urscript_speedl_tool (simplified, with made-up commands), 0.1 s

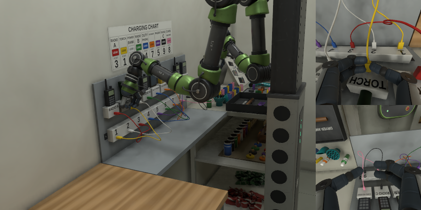R 338 364 1930, -20 97 11, -49 0 -87, 21, tips 0 -19 130, 12 19 130, -12 18 130. L -156 433 1486, -7 96 28, -63 18 -76, 4, tips 0 10 127, 12 -10 129, -12 -11 131. Base. Camera 646, -2 27 96, 100 6 0

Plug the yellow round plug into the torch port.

right: speedl(in_tool([0.003, -0.001, -0.001, 0.00, 0.00, 0.00]), a=5)
right: rq_move(212)
right: set_thumb([0.000, 0.000, 0.000])
right: set_index([0.000, 0.000, 0.000])
right: set_middle([0.000, 0.000, 0.000])
left: speedl(in_tool([-0.012, 0.003, 0.002, 0.15, -0.07, -0.03]), a=5)
left: rq_move(255)
left: set_thumb([0.000, 0.000, 0.000])
left: set_index([0.000, 0.000, 0.000])
left: set_middle([0.000, 0.000, 0.000])
set_base([0.000, 0.000, 0.00])
